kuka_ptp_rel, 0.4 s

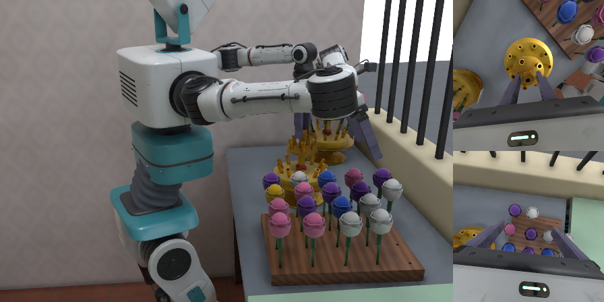R joints 110 63 -101 118 -103 87 -101, 489 -324 290, 38 -18 -91, -42 -91 0, 128. L joints 91 2 -82 73 88 -97 7, 483 -39 244, 1 0 -100, -89 -46 -1, 43. Torso joints 374. Base. Camera -320 -1118 704, 41 84 -36, 89 -45 -3

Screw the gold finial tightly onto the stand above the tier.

R: PTP_REL {A1 -0.25, A2 0.04, A3 -0.16, A4 0.09, A5 -0.28, A6 -0.25, A7 0.14}
L: PTP_REL {A1 -0.92, A2 -0.19, A3 0.85, A4 -0.13, A5 -0.94, A6 -0.59, A7 45.28}
SET_torso({t1 2.3})
